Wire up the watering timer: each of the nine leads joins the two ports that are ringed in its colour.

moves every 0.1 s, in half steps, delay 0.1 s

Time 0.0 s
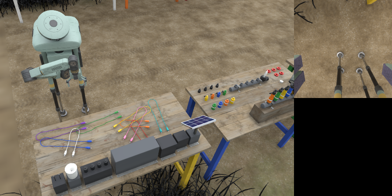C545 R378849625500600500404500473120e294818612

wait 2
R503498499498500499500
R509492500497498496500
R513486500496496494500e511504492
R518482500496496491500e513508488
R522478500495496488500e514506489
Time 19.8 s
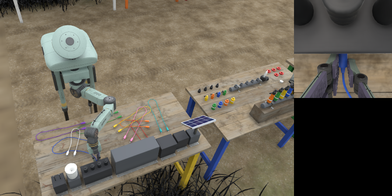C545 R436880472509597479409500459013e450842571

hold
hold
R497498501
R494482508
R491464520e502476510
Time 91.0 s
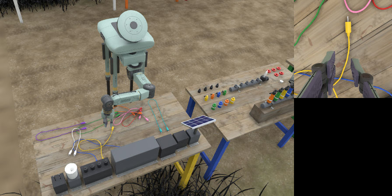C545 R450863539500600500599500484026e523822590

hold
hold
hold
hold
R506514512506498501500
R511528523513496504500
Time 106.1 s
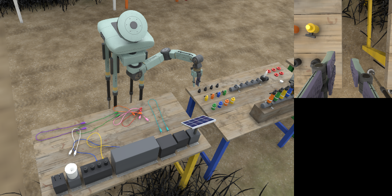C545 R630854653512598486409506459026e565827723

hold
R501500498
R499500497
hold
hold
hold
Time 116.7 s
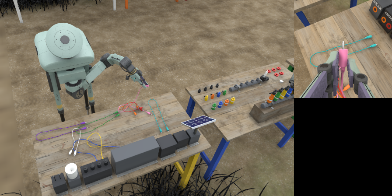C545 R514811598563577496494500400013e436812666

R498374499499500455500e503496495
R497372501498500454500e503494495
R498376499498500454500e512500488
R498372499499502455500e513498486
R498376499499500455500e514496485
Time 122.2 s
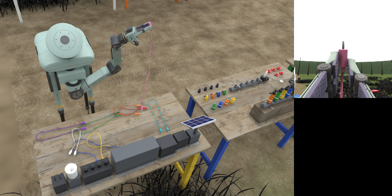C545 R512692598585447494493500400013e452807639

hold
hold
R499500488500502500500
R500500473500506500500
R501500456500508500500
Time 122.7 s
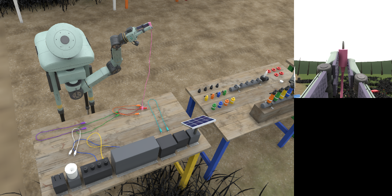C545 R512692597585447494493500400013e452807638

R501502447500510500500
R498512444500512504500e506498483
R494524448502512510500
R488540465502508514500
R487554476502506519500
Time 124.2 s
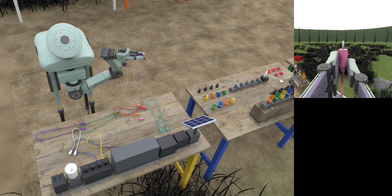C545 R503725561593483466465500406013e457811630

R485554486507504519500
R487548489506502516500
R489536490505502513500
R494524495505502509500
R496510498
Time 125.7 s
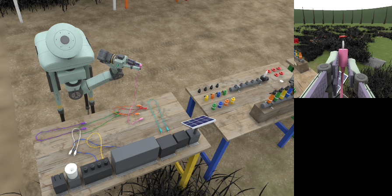C545 R499740557593502463463500407014e458813630

hold
hold
hold
hold
hold
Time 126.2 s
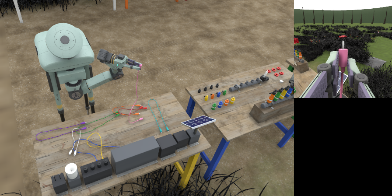C545 R499740557593502463463500407014e458813630

hold
hold
R487520489502504505500
R471542477503506512500e504504497
R456562463507510519500e505504489
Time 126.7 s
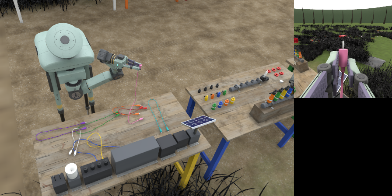C545 R498742557592504462462500408013e458813629

R446578456511512523500e508508484
R438588450513516524500e501502498
R434592448513516524500e489486517
R431594449514516527500e489482514
R434594448516516528500e491484505
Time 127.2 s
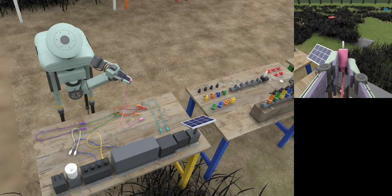C545 R482763545585524453451500413013e459814630

R433596445516518528500e495486497
R432594447516516526500e504496482
R430594448517518524500e502490483
R432594447517518524500e499488484
R431594449517516524500e506494470
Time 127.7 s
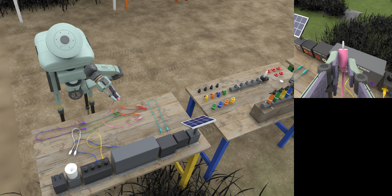C545 R464789531569550447439500421013e458811628

R432592447518516522500e515506452
R432596447520516523500e516510443
R432596447521516521500e515512441
R431592449519516520500e513512437
R431592449521518521500e511514432
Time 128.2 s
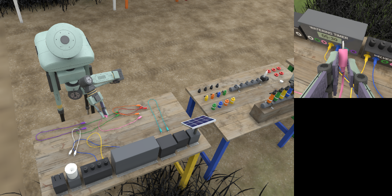C545 R445815517549571450428501431014e460811615

R431594449522518519500e509516427
R431594449522516519500e506520423
R431592449523516518500e503522421
R433592450523516518500e500526418
R431594449523516516500e495528413
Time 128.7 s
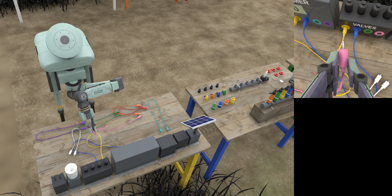C545 R426841504528588461418500443014e462816595

R433592450522516515500e490530415
R439592446522516515500
R452592443519514511500
R473588436514510509500
R496576434508506506500
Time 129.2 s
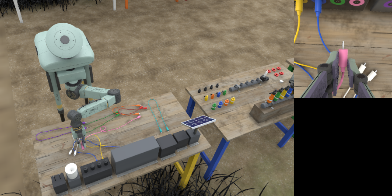C545 R409867489511597478411501455014e458825571

R513554446e488526465
R516532463
R511512483
hold
hold
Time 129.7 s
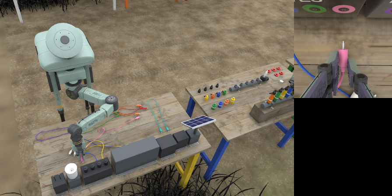C545 R409880477508598482409500458014e455832562

hold
hold
hold
R500498500
hold
hold
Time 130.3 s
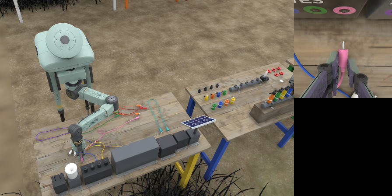C545 R410880477508598482409500458014e455832562

hold
R509500482
R517500464
R517500464
R512500470
R511500477
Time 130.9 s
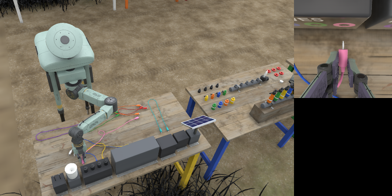C545 R412880471508598482409500458014e453833559

R509500482
R507500486e495494493
R507500486
R506500487498500499500
R506500487
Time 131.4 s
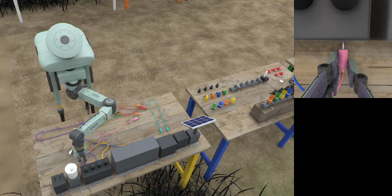C545 R414880466508598482409500458014e451832556

R506500487496500498500
R507500486495500497500
R508500484495500497500
R510500480495500497500
R510500480
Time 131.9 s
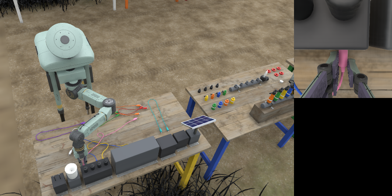C545 R415880464509598480409500458013e451833555

R511500481
hold
R511500483
R505500494496500498500
R501500503
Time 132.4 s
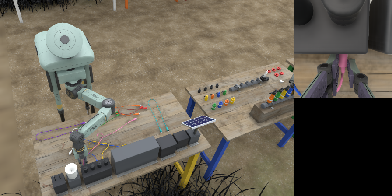C545 R416880463509598481409500458014e450833554

R500500504498500499500
hold
hold
R498500504500498500512
hold
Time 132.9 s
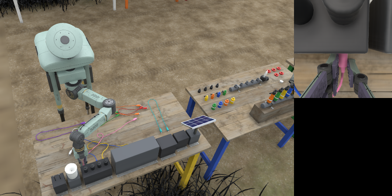C545 R416880463509598480409500458014e451833555

hold
hold
R500500500
hold
R497490505
R494472513e501480507
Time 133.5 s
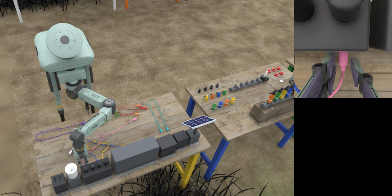C545 R416880464509598480409500458026e451833555

R486458529502500501500e503472512
R478452545504502502500e507472521
R476458549504500502500
R481468540504500502500
R489482523
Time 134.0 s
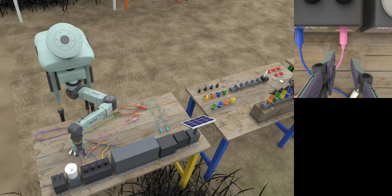C545 R411869473509598482409500458026e452827559

hold
R499498502
hold
hold
hold
R517502519500490500500
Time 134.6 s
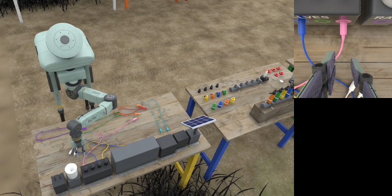C545 R410867476508598482409500458026e453826561

R535502542500478500500
R554502564501468498500e529490565
R567504581503460499500e531488579
R575506592503454499500e533494593
R580506596503450499500
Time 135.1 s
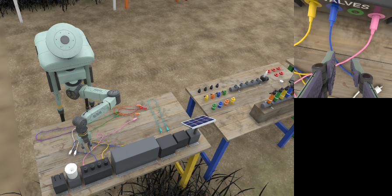C545 R421868489512598485421501439026e459825574

R582506597503450499500
R584504598503450499500e517502602
R585504599503448499500e506484607
R582506597503450499500e492464607
R581506599504450500500e488470603
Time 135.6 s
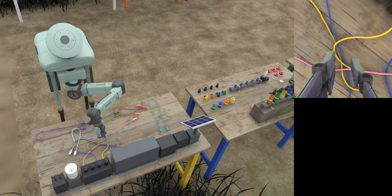C545 R444869514518598493457502410026e465824601

R581504599504450502500e487488596
R582506597502450501500e485500591
R580506596503450499500e482504583
R581504599503450499500e479504576
R583504600504450500500e478502569
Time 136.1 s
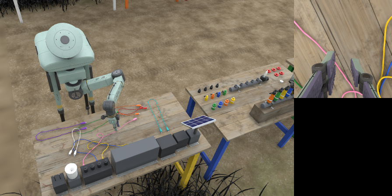C545 R466871541518598504503503400026e462821628

R582506597502450501500e477502562
R577506593502452501500e478506554
R575506592503454499500e478502545
R567504581503460499500
R551502560502468501500
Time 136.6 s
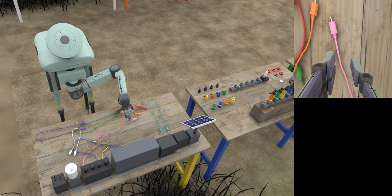C545 R489872567513598513547505412026e456822645

R534502541502478501500
R517502519
R505500504501498498500
hold
hold
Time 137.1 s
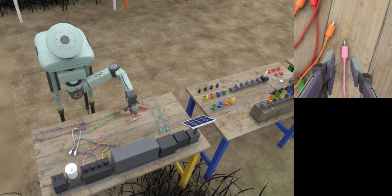C545 R497873576510598516562506422026e454823648

R498524499
R498550499e503518504
R498566499
R498564499
R498554499
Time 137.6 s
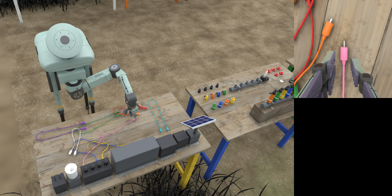C545 R497881576511598516562506422026e455827649

R500538500
R500518500
R500504500
hold
hold
R500500500500500500474
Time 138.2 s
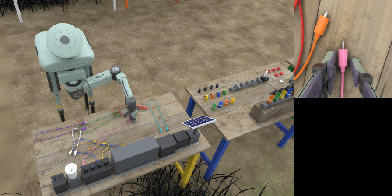C545 R496890576511598516562506422026e455832650

hold
hold
hold
hold
hold
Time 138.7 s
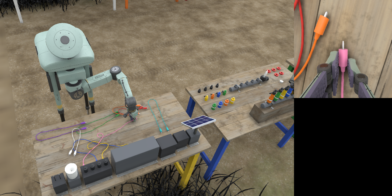C545 R496890576511598516562506422014e455832650

hold
hold
R500488500
R500464500e496476498
R500436491500508500500e496464494
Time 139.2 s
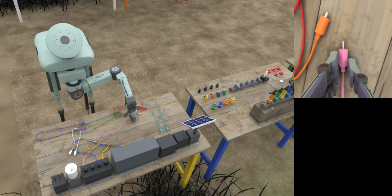C545 R496888576511598516562506422014e455831650

R498412477500524500500e499458484
R496420458500544500500e504468478
R496448440499564497500e511486472
R498478430499574497500e515498469
R497496428496576498500e517510470
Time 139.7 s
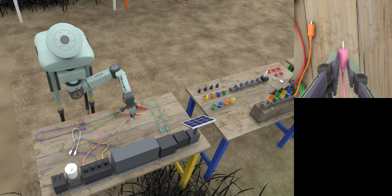C545 R495871566517598510528505404014e456823645

R495504427496576498500e517518475
R495506429496578498500e518522471
R495508427496578498500e518526471
R495508427496578500500e517524468
R495508424496578500500
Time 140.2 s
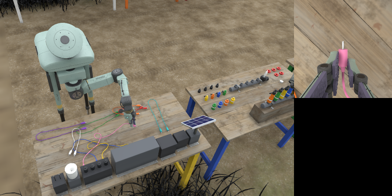C545 R494872546519598494457503410014e461828637

R497510419496578500500
R503518415497570501500
R511526412497560501500e520524432
R516530421498542499500e515514432
R518526444498518499500
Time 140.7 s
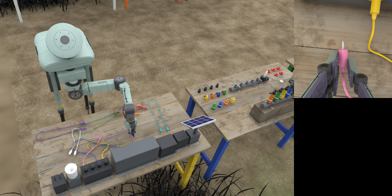C545 R495876523509598482411500454014e466835622

R513518469
R508508488
hold
hold
hold
R511500483501502498500
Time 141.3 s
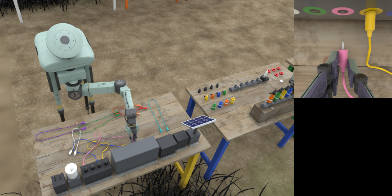C545 R497880517509598481410500457014e467837614

R518500467501504498500
R519500465500504500500
R517500470
R513500477
R509500482
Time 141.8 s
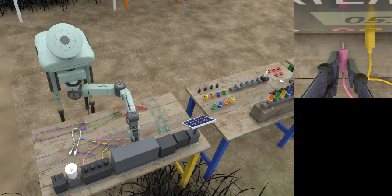C545 R501880510508598481409500460014e467837606

R507500486
R507500486e500490482
R506500487
R506500487498500499500
R507500486496500498500
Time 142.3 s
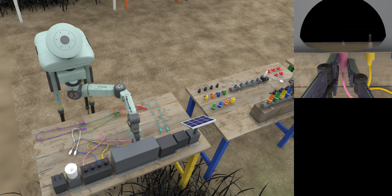C545 R502880506508598481409500460014e467836601

R508500484
R509500482495500496500
R510500478
R511500477
R512502475
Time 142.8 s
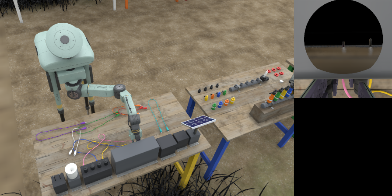C545 R503880504509598481408500460014e467837599

hold
R508502484493500497500
R503502493495500497500
R499502502496500498500
R498500504
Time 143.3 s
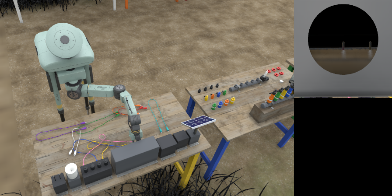C545 R504880503509598481409500460014e467837598

hold
hold
R499500502500500500512
hold
hold
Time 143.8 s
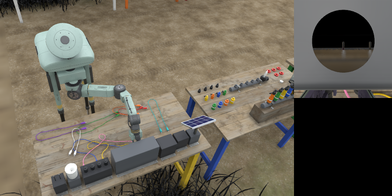C545 R504880504510597480409500459015e467837599

R499500502
hold
hold
R497490505
R493472514
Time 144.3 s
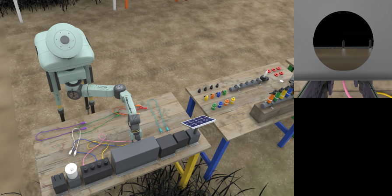C545 R503880504510597480409500459026e467837600

R486458529502500501500
R478452545504500502500e496472540
R476456549504500502500e495470542
R480466541
R488482525
